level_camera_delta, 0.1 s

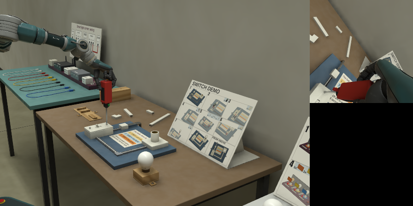R -238 459 1686, 16 95 -29, 84 3 54, 36, tips 10 15 124, 21 65 125, 5 68 125, -10 43 56, -22 42 51. Base. Camera 688, 0 31 95, 100 1 0

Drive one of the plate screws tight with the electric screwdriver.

R498508499500500502485t510550480i499476490m500477490r500500500l500500500 B500500500
